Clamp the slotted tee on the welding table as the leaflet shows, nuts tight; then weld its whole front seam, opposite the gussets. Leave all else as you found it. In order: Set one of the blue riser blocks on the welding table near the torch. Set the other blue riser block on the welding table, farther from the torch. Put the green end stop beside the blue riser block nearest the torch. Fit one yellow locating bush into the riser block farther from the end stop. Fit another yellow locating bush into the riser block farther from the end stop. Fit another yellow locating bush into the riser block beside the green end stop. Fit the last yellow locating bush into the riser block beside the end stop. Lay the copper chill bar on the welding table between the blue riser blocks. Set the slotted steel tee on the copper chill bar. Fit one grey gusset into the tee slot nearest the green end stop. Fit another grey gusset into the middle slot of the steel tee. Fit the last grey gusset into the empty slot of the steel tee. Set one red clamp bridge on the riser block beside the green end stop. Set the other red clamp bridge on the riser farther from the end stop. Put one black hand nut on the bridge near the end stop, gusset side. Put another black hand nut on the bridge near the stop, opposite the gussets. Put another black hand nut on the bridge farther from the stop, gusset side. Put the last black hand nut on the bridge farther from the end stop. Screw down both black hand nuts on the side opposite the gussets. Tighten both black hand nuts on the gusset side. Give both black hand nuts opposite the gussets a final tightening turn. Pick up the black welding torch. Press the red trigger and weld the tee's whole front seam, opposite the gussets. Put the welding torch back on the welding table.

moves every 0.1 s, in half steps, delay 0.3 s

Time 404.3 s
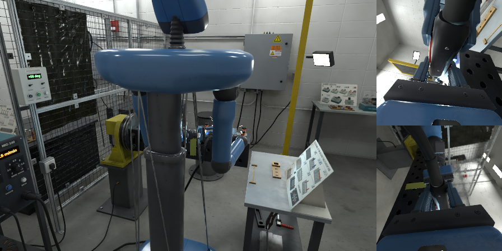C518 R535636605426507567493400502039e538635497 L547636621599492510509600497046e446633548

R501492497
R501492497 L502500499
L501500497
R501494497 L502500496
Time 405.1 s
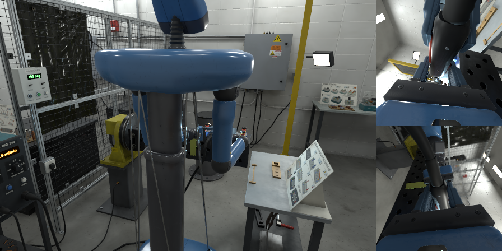C518 R536636605426507567493400502039e538635498 L548636621599492510509600497046e446633548

R501492497
R501494497
R501494497 L503500498
R502494496
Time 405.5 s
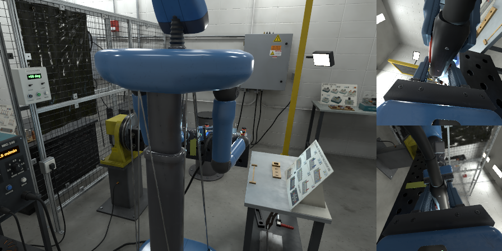C518 R537636605426507567493400502039e538635498 L549636620599492510509600497046e447633548

hold
R501492497 L502500499
R501492497 L503500498
R501492497
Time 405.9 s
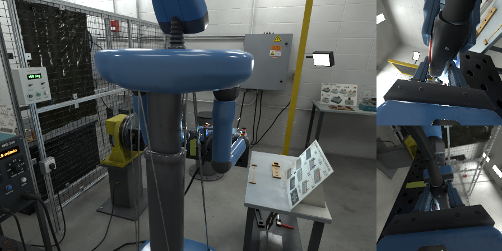C518 R538637605426507567493400502039e538635498 L549636620599492510509600497046e447633548

R501494497 L502500496
R501494497
R501494497 L503500498
R501492497
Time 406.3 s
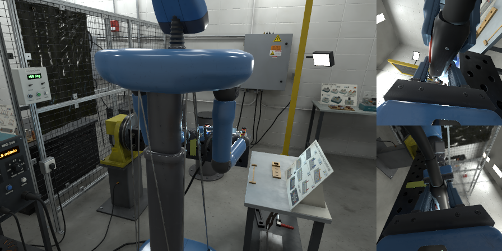C518 R538636604426507567493400502039e538635498 L550636620599492510509600497046e447633548

R501492497 L503500498
R502494496
L502500496
R501494497
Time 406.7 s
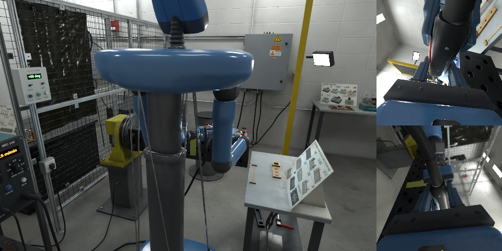C518 R539636604426507567493400502039e538635498 L550636620599492510509600497046e447633548

R501492497 L503500498
R501492497
R501492497
R501494497 L502500499
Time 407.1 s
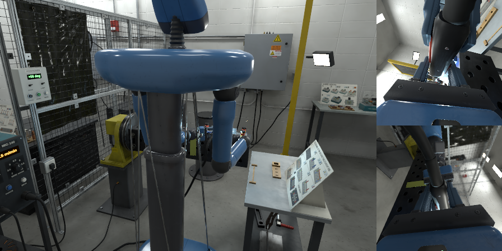C518 R539636604426507567493400502039e538635498 L551636620599492510509600497046e447633548

R502494496 L503500498
hold
R501494497 L501500497
R501494497 L502500499
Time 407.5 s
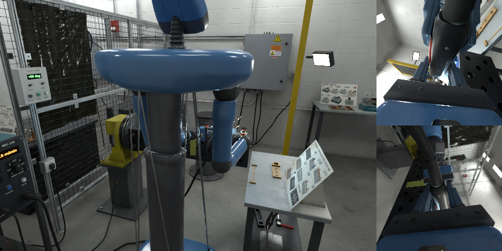C518 R540636604426507567493400502039e538635498 L551636620599492510509600497046e447633548

L503500498
R501492497
R501492497 L503500498
R501494497
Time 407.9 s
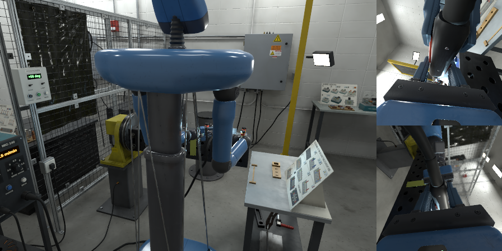C518 R540636604426507567493400502039e538635498 L552636619599492510509600497046e448633548

R501494497 L502500496
R501494497
R501494497 L503500498
R501494497 L503500498
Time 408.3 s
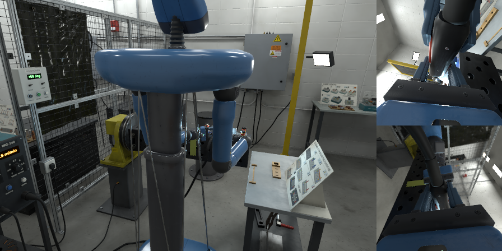C518 R541636604426507567493400502039e539635499 L552636619599492510509600497046e448633549

R501494497
R501494497 L502500496
hold
hold
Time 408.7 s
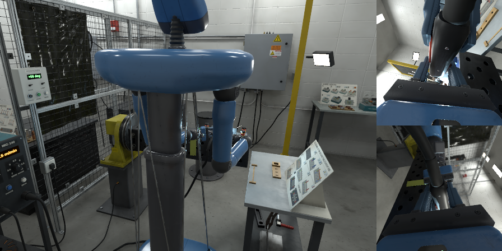C518 R541636603426507567493400502039e539635499 L553636619599492510509600497046e448633549

hold
R501494497
L503500498
hold
R501492497
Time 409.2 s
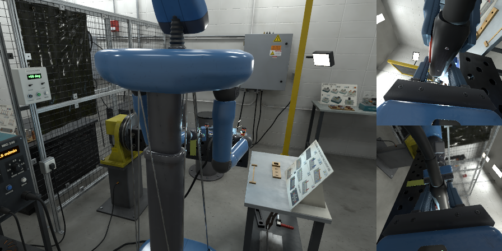C518 R542636603426507567493400502039e539635499 L553636619599492510509600497046e448633549

R501492497 L502500496
R502494496
L502500496
R501494497 L502500499
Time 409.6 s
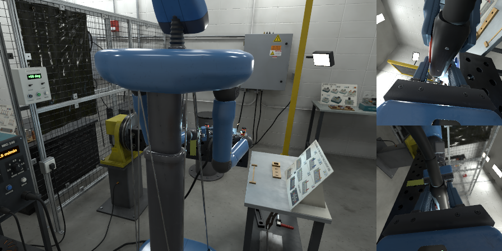C518 R542636603426507567493400502039e539635499 L554636619599492510509600497046e448633549

R502492499 L502500499
L502500499
R501494497 L502500496
R501494497 L502500496
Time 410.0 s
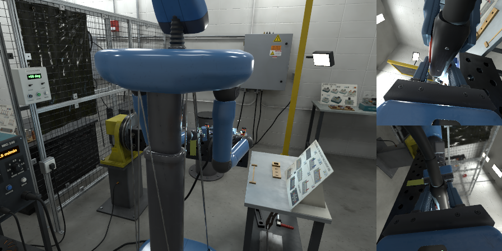C518 R543636603426507567493400502039e539635499 L554636619599492510509600497046e448632549

R501494497
R501494497 L502500496
R501494497
R501494497 L502500496
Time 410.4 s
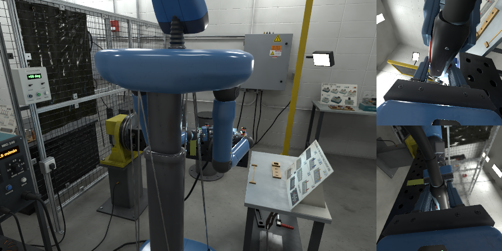C518 R543636603426507567493400502039e539635499 L555636618599492510509600497046e449632549

R501494497
R501494497 L503500498
R501494497
R501494497
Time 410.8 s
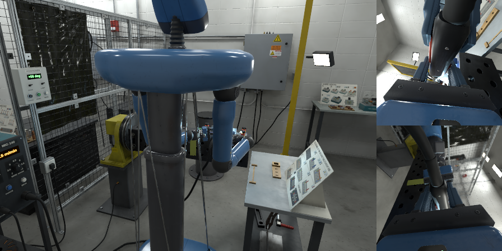C518 R544636602426507567493400502039e539635499 L556636618599492510509600497046e449632549

R501494497 L502500496
R502492496
L503500498
R501494497
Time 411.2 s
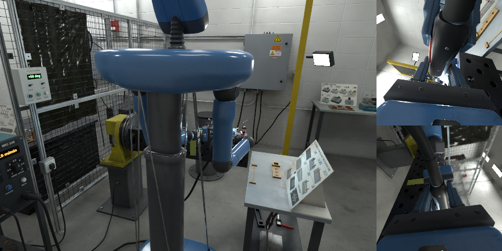C518 R544636602426507567493400502039e539635500 L556636618599492510509600497046e449632549

R501494497 L501500497
R501494497 L502500496
hold
R501494497 L503500498
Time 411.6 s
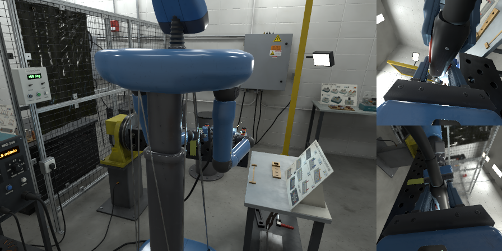C518 R545636602426507567493400502039e539635500 L557636618599492510509600497046e449632549

R501494497
R501492497
R501492497 L502500499
R501494497 L503500498
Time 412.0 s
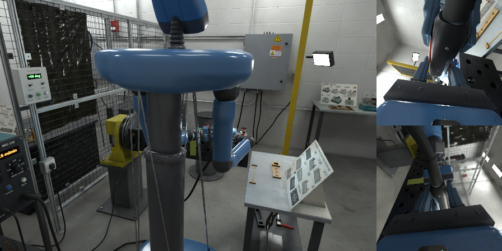C518 R545636602426507567493400502039e539635500 L557636618599492510509600497046e449632549

R501494497
R501494497 L502500496
R501494497
R501494497 L502500496
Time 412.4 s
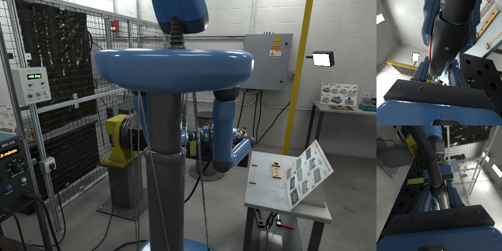C518 R546636602426507567493400502039e540635500 L558636618599492510509600497046e450632549

R501494497
R502492499 L503500498
R502492499
R501494497
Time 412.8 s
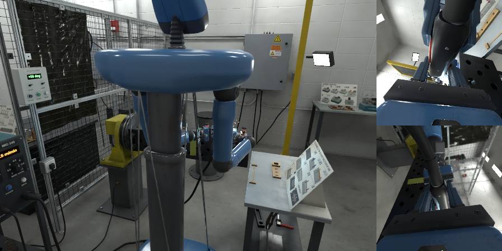C518 R546636602426507567493400502039e540635500 L558636617599492510509600497046e450632549

R501494497 L502500496
R501494497
R501494497 L502500496
R501494497
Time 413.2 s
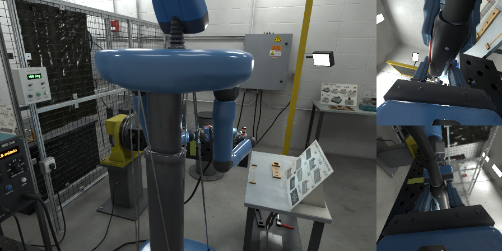C518 R547636602426507567493400502039e540635500 L559636617599492510509600497046e450632550

R502494499 L503500498
R502492499
R501492497 L502500496
R501494497 L502500496
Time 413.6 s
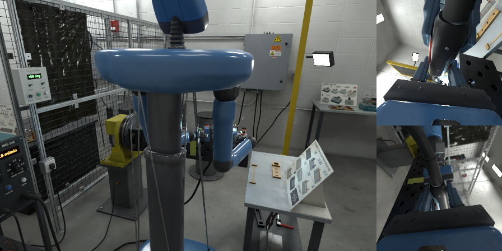C518 R547636601426507567493400502039e540635500 L559636617599492510509600497046e450632549

R501494497
R501494497 L502500496
R501492497
R501492497 L503500498
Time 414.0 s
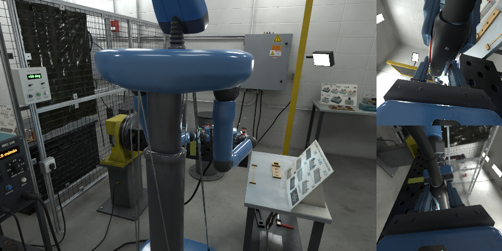C518 R548636601426507567493400502039e540635501 L560636617599492510509600497046e451632550

R501494497
R501494497 L501500497
L501500497
R501494497 L503500498
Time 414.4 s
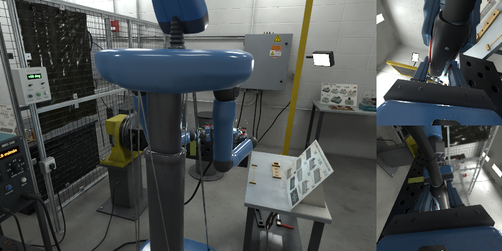C518 R549636601426507567493400502039e540635501 L560636617599492510509600497046e451632550

R501494497
R501492497
R501492497 L501500497
R501494497 L502500496
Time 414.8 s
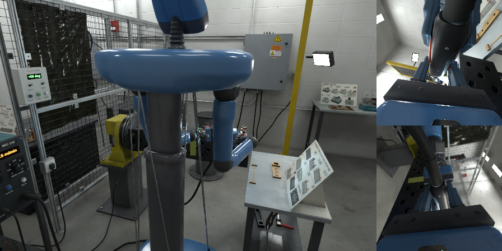C518 R549636601426507567493400502039e540635501 L561636617599492510509600497046e451632550

R501494497
R501494497 L503500498
R501494497
R501494497 L502500496
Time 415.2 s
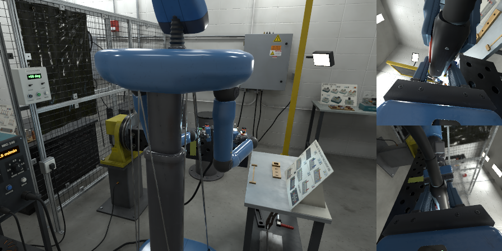C518 R550636601426507567493400502039e541635501 L561636616599492510509600497046e451632550

R501494497
R501492497 L502500496
R502492499
R502494499 L503500498
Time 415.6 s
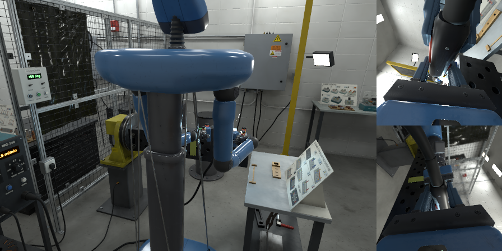C518 R550636600426507567493400502039e541635501 L562636616599492510509600497046e451632550

R501494497
R501494497
L501500497
hold
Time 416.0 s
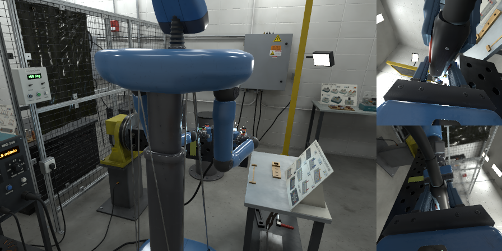C518 R551636600426507567493400502039e541635501 L562636616599492510509600497046e452632550

hold
hold
R501494497 L501502497
L502502496
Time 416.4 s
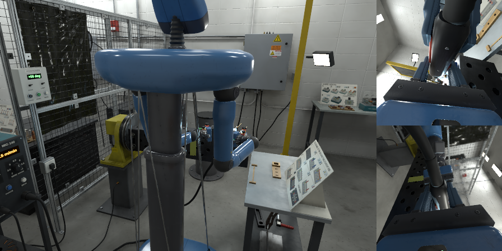C518 R551636600426507567493400502039e541635501 L563636616599492510509600497046e452632550

R501494497 L502500496
R501494497
R501494497 L502500496
R501494497
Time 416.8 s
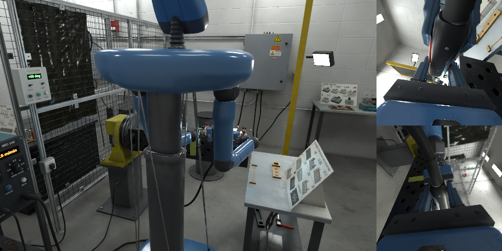C518 R551636600426507567493400502039e541635502 L563636616599492510509600497046e452632550

R501494497 L502500496
R501494497
R501494497 L502500496
R501494497
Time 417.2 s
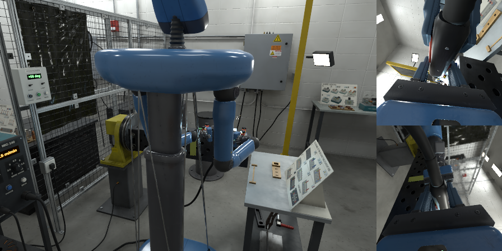C518 R552637600426507567493400502039e541635502 L564636616599492510509600497046e452632550

R501494497 L501500497
L501500497
R501494497 L503500498
R502492499
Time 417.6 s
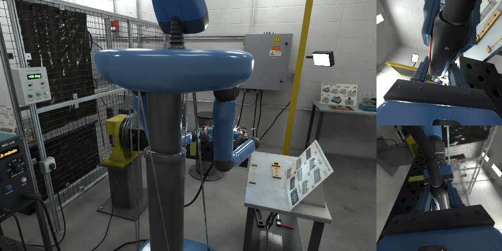C518 R552637600426507567493400502039e541635502 L564636615599492510509600497046e452632550

R501492497
R501494497 L501500497
R501494497 L502500496
hold
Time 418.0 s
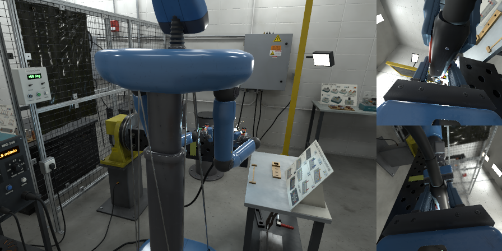C518 R553637599426507567493400502039e542635502 L565636615599492510509600497046e453631551

R501492497
R501494497 L503500498
R502494499
R501494497 L502500496
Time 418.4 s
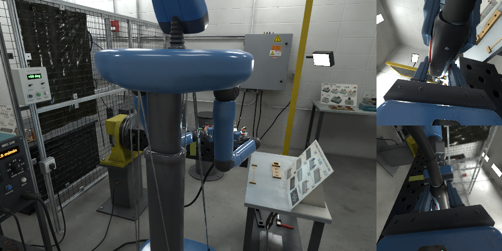C518 R553637599426507567493400502039e542635502 L565636615599492510509600497046e453631551

R501492497
R501492497 L502500496
hold
R501494497
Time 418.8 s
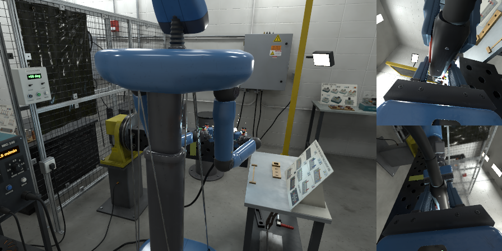C518 R554637599426507567493400502039e542635502 L566636615599492510509600497046e453631551

R501494497 L502500496
R502492499 L503500498
R502492499
R501494497 L502500496
